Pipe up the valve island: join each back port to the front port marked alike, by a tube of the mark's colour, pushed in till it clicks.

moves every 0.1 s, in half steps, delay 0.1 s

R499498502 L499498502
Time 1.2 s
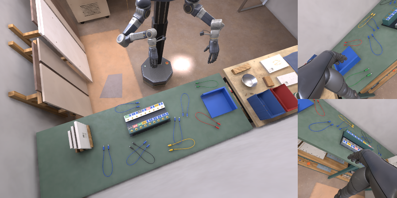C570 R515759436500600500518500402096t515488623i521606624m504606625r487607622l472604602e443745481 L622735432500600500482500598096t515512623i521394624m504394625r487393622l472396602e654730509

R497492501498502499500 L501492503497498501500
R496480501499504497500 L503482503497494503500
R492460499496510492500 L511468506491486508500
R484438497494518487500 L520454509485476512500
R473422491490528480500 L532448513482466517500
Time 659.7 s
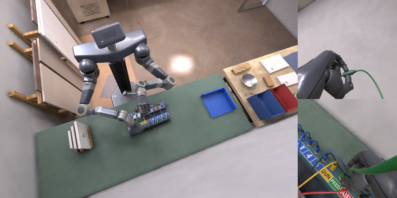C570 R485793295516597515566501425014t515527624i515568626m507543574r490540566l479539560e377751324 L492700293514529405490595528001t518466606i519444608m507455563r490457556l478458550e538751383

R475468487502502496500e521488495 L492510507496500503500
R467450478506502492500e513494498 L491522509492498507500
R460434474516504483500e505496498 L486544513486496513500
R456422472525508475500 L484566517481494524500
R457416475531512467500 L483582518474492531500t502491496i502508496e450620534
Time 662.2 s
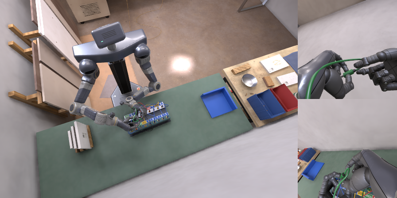C570 R482737298575543550549514414014t515526624i515568626m507543574r490540566l479539560e363752327 L489743299522490403440577479002t519466606i518444608m507454562r490457556l478458550e512794396

R504506509
hold
hold
hold
R496502500t500504500i500495500
R496504498
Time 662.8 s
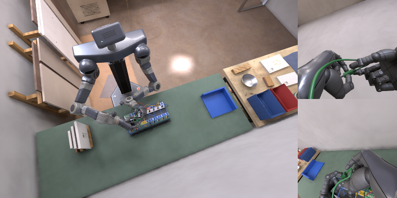C570 R483738299575543550549514414014t515526624i515568626m507543574r490540566l479539560e364753327 L489743299522490403440577479002t519466606i518444608m507454562r490457556l478458550e512794396

R496504500t500504500i500494500
Rt500504500i500494500
Ri500494500
Rt500503500i501494500
Rt500504500 Li502508495m500501501
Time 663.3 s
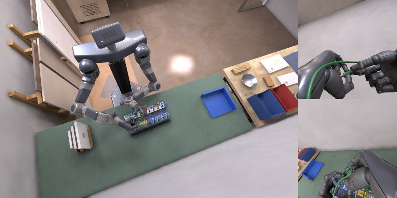C570 R483739298575543550549514414003t515532624i516558626m507543574r490540566l479539560e364753327 L489743299522490403440577479002t519466606i518444608m507454562r490457556l478458550e512794396

Rt500504500i500498499
Rt500504500
Rt500501500i500496499
Rt501505498i501492498m500500498r500500498l500500498
Rm500500497r500500497l500500497
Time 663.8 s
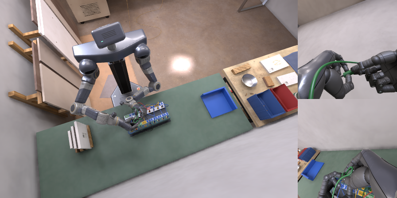C570 R483739298575543550549514414000t514535624i516556626m507543574r490540566l479539559e364753327 L489743299522490403440577479001t519466606i519444608m507455563r490457556l478458550e512794396

Ri501493498m500500497
Rm500500497r500500497l501500497
Rt501505499i501493498m500500497r500500497
Rm500500497l501501498
Rt501506499m500500497r500500497l500501498
R494500506i501493497m500500497
Rt501507498i501492497m500500497r500501498l500501498
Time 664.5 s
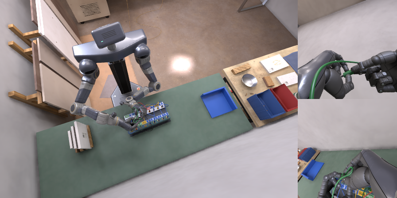C570 R483739298575543550549514414000t515535624i516554625m507544568r490540561l479540555e364753327 L489743299522490403440577479001t519466606i519444608m507455563r490457556l478458550e512794396

R497500505t501507498r500501498
Rt501508498m500501498
Ri501491497m500501498r500501498l500501499 Lt500492496i501509495
Rt502510497i502489496l500501499 Lt500496498i500505497
Rt502511496i502487495m500500498l500501499 Lt501500500i500501500
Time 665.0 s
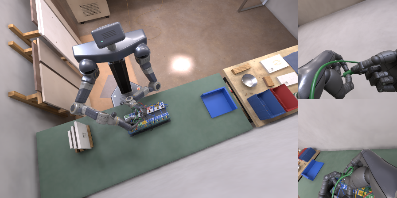C570 R483739298575543550549514414000t514536624i516554625m507545564r490541558l479541552e364753327 L489743299522490403440577479001t519466606i519444608m507455563r490457556l478458550e512794396

Rt502512496i503486495r499501499 Lt500502500i500499500
Rl500500499 Lt500503500i500497500
Ri502486495 Lt500505501i500496500
Rr500501499 Lt499508501i499490500m500501503r500501502l500501501
R495500502 Lt498507500i499491500m500501506r501503503l501502505
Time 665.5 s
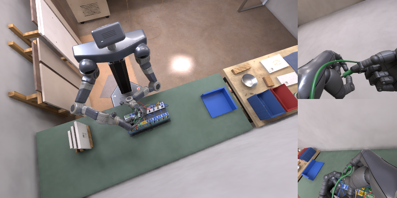C570 R483739299575543550549514414000t515536624i517554626m507545563r490542556l478542551e364753327 L489743299522490403440577479007t519470607i519440608m507455563r490457556l478458550e512794396

Rt502510497i502489496 Lt499503499r500502506l500501504
Rt502508498i502490497 Lt499499499m500500506r500501504l501502506
Rt501507498i501491497 Li499500500m499500506r500500503
Ri501492497m500500501l500500501 Lr500499504l501501504
Rt501506499i501493498m500500502r500500501
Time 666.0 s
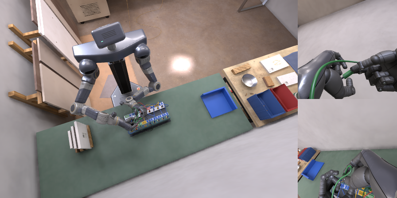C570 R483739298575543550549514414000t515536624i517554626m507545563r490543556l478542551e364753327 L489743299522490403440577479015t517474606i518432608m507456571r490459561l478461557e512794396

Rt501505499i501495498m500500503r500499502l501499502 L495502509m500500501r500500502
Rt501504499i501495499m500499503r500499503l501499503 L496506520r500500502
Rm500499504r500499504l501499503 L495510531
Ri501496499l500499503 L494514540r500501501
Rt501503499m500500503r500499503 L495514538r500501501
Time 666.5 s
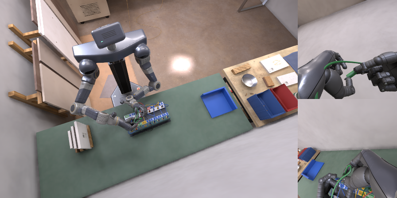C570 R483739298575543550549514414000t515535624i516554626m507544567r490542559l479541554e364753327 L489744303522490403440577479014t517474606i517432608m506457574r490459565l479461559e512796400

Rm500500503l500499502 L495510531
Ri500496499r500499502 L494506520
Rl501500502 L494504508
hold
Rm500500501r500500501
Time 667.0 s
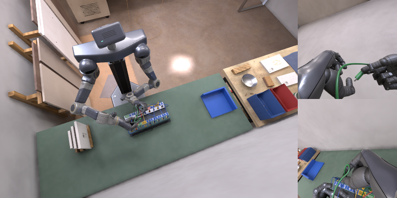C570 R483739298575543550549514414000t515535624i516554626m507543571r490540563l478539557e364753327 L489746309522490403440577479014t517474606i517432608m506457574r490460566l479461559e512799406

hold
hold
hold
L495502504
L495504504
hold
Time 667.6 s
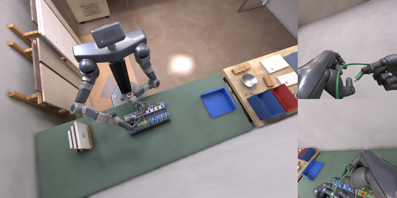C570 R483739298575543550549514414000t515535624i516554626m507543572r490541564l479540558e364753327 L489746310522490403440577479014t517474606i517432608m506457574r490460566l479461559e512799407

hold
hold
R487500507499500502500 L502490505502498501500
R476502512496500503500 L511476508503498504500
R456510519493498505500e500498500 L533460515508500511500e521490495
R439524524491496509500e486504506 L559450525512498520500e523490499
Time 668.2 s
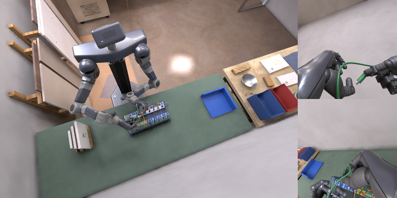C570 R481739299575545549549513414000t515535624i516554626m507543572r490541564l479540558e362753328 L491744310523492403439576479014t517474606i517432608m506457574r490460566l479461559e512799406

R430546528487494511500e477514513 L583448535519496528500e522490501
R427564531483494514500 L599454540522496535500e527484496
R433578528482494517500 L609466542523494537500e536478492
R441588525483494518500 L614476545525494538500e546470491
R450596521483494518500 L615484544525496538500e555464491
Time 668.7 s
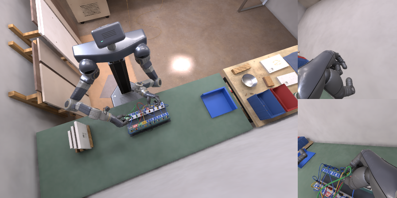C570 R463754306566560545551507414000t515535624i516554626m507543572r490541564l479540558e347760337 L517732319525516405420558489014t517474606i517432608m506457574r490460566l479461559e517797406

R457600518482492517500 L616490542525496538500e558458493
R465602515482492517500 L616498542527494539500e558454497
R473604513482494517500 L618504543527494539500e554454504
R481596510485496515500 L616512542525496538500e549460510
R486584509489496512500 L612522542523496537500e540466515
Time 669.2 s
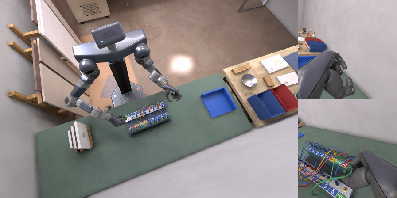C570 R453782310553577537556501417000t515535624i516554626m507543572r490541564l479540558e340770348 L550732331517547413404527495014t517474606i517432608m506457574r490460566l479461559e532785405

R489560503494498508500 L597532536521496532500e527478517
R492536502495498504500 L576538527516496525500e514490517
R492518502 L547534518509498516500
L522524510
R495502502 L506512506502498501500
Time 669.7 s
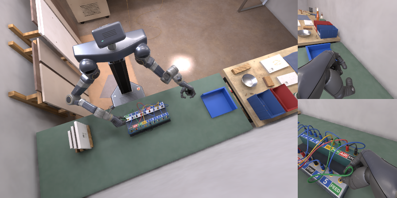C570 R452796311547582533558500418000t515535624i516554626m507543572r490541564l479540558e339775353 L575741340504564423400501495014t517474606i517432608m506457574r490460566l479461559e538781411

hold
L496498500500500500500
hold
hold
R497504505496500500500
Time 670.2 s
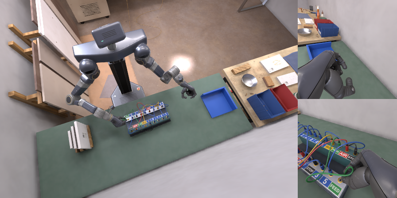C570 R452796311547582533558500418000t515535624i516554626m507543572r490541564l479540558e339775353 L576743340504564424400500495014t517474606i517432608m506457574r490460566l479461559e538781411

R500506509491500500500
R501506514486500501500
R503508515481500501500
R505508516482500499500
R503508515487500500500
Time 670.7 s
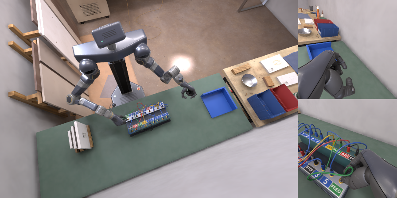C570 R454797313546586523558490419000t515535624i516554626m507543572r490541564l479540558e339777355 L576743340504564424400500495014t517474606i517432608m506457574r490460566l479461559e538781411

R502508510
R499510506
R497508505500500500500
hold
hold
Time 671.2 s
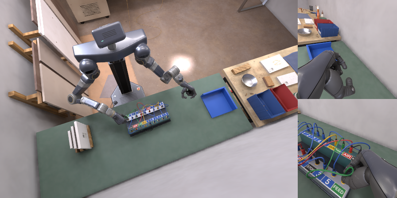C570 R455798314546587519558486419000t515535624i516554626m507543572r490541564l479540558e340779356 L576743340504564424400500495014t517474606i517432608m506457574r490460566l479461559e538781411

hold
hold
hold
R493504501
R491506500
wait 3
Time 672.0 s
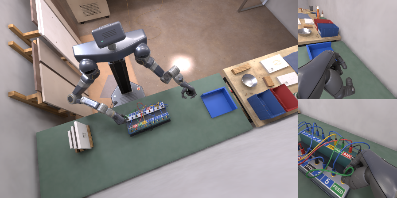C570 R455798314546587519558486419000t515535624i516554626m507543572r490541564l479540558e340779356 L576743340504564424400500495014t517474606i517432608m506457574r490460566l479461559e538781411

R494504503
R492506502
R493510501
R495514502499500502500
R495514504498502508500
R497512505496502516500
R500512504494500524500
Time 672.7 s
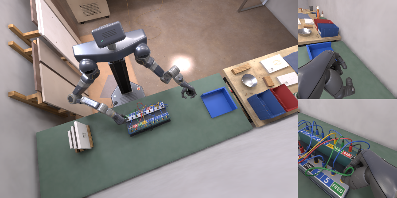C570 R454799314543588517557487419000t516535624i516554626m507543572r490541564l479540558e341778355 L576742340504564424400500495014t517474606i517432608m506457574r490460566l479461559e538781411

R502510505491500529500e553460417
R502510505491500529500e558456418
R500512504493502526500
R498516504495502518500 L495496502
R494520503
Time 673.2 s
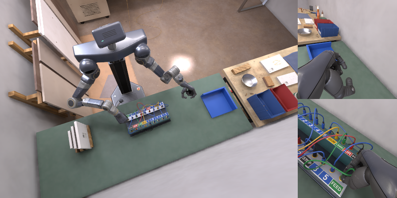C570 R455800314524597511559494419000t516535624i516554626m507543572r490541564l479540558e346771344 L576743340504564424400500495014t517474606i517432608m506457574r490460566l479461559e538781411

R492520502
hold
hold
hold
R494514503
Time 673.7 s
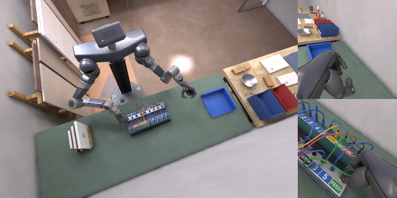C570 R455800314521597509559495419000t516534624i516554626m507543572r490541564l479540558e347771343 L576742340504564424400500495014t517474606i517432608m506457574r490460566l479461559e538781411

R494510503
R495504504
R495502504
R495502504
hold
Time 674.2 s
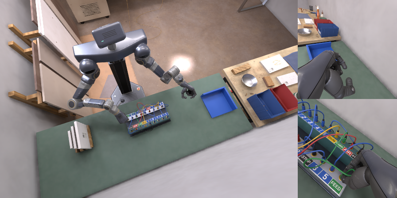C570 R455800314521597510559496419000t516534624i516554626m507543572r490541564l479540558e348770342 L576743340504564424400500495014t517474606i517432608m506457574r490460566l479461559e539781411

hold
Rt499503500i500498499m500500501r500500501
Rt500499500i500503500l500499501
R495502502t500496500i499509500m499500502r500500502
Rt500495499i499510499l500500502
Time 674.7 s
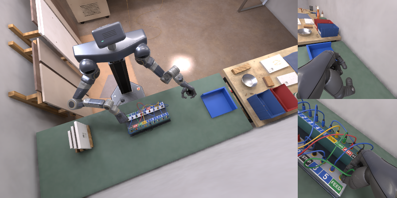C570 R455800315520597510559496419000t515534625i516555626m507543572r490540564l479539558e348770342 L576742340504564424400500495014t517474606i517432608m506457574r490460566l479461559e539781411

Rt500495500i499509499l500500501
Rt500497500i500504499m500500501
Ri500502500
hold
hold
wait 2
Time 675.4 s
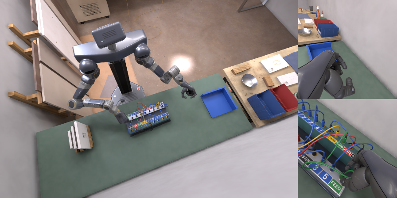C570 R455799315520597510559496419011t515529624i516565625m506544575r490540566l478539560e348770342 L576742340504564424400500495014t517474606i517432608m506457574r490460566l479461559e539781411

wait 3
R497504505500500509500t500506500i500496500
R500502509500500516500
R501500507501500512500i500495500
Rt500505500i500495500
Rt500505500i500495500
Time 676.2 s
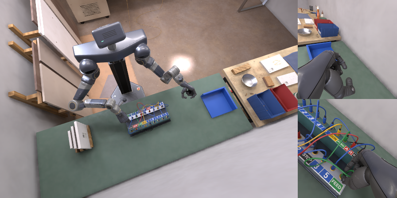C570 R456799315513599510559501419003t515534625i516561625m506543574r490540566l478539560e352767338 L576743340504564424400500495014t517474606i517432608m506457574r490460566l479461559e539781411

Rt500502499i500498499
Rt500507498i501494498m500500499r500500499l501500499
Rt501512496i502489496m500500497r500500497l501500497
Rt501514496i502487496
Rm500500497r500500497
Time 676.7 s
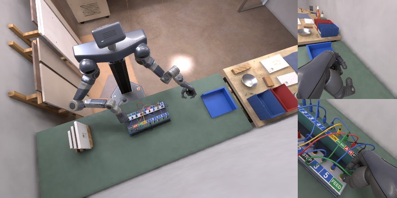C570 R455799315513599510559501419000t515538624i516556625m506544572r490540563l479539557e352767338 L576742340504564424400500495014t517474606i517432608m506457574r490460566l479461559e539781411

Rm500500497r500500497l501500497
R494504503m500500497
Rm500500497r500500497
Rm500500497r500500497l500500498
hold
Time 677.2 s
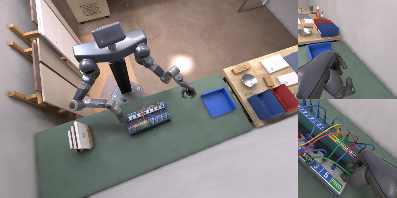C570 R455799316513599510559500419000t515538624i516555625m506544569r490540560l480539554e351767338 L576742340504564424400500495014t517474606i517432608m506457574r490460566l479461559e539781411

R495506497502500496500m500500497r500501497l500501498
R494508494504500493500
R491514495504500493500
R490520497505500496500m500500497r499501499l500501499
R491524500
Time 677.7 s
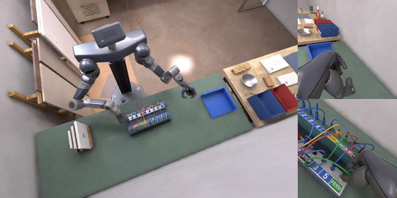C570 R455800315518598512559499419000t516538624i516555625m506544565r490541557l479540552e349770341 L576742340504564424400500495014t517474606i517432608m506457574r490460566l479461559e539781411

R491528500
Rm500501498r500502499l500501499
hold
hold
hold
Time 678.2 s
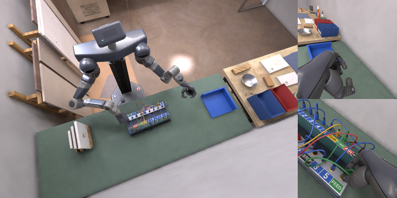C570 R455800315518598512559499419000t516538624i516555625m506545563r490543556l478542551e349770341 L576742341504564423400500495014t517474606i517432608m506457574r490460566l479461559e538781411

R491528495
R489530494
R488538496t499509497i501493498m500499501l500500501e526500485
R489544499t499507498i501495499m500499502r500499502l500499502e526502485
R491538500m500499503r500499503l501499503
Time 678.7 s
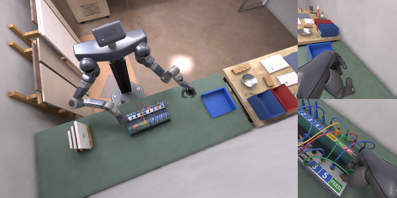C570 R455802314519597512559499419000t517537624i516555625m506545563r490543556l478542551e348770342 L576742340504564423400500495014t517474606i517432608m506457574r490460566l479461559e538781410

hold
R493528501m500499503r500499502
R495516502
R495504504
R495496504502500501500
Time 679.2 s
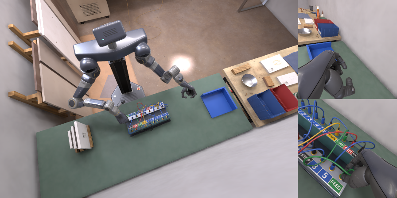C570 R455801314518598513559500419000t517537624i517556625m506544567r490541559l479541554e349770341 L576743340504564424400500495014t517474606i517432608m506457574r490460566l479461559e538781410

R497496505t499509497i501493497l500500501
Rt499510497i501492497
Rt499512496i501491497m500501499r500501499l500500499
Rt500513496i502490497m500501498r500501498
Rt501513496i502488496m500500497l500501498
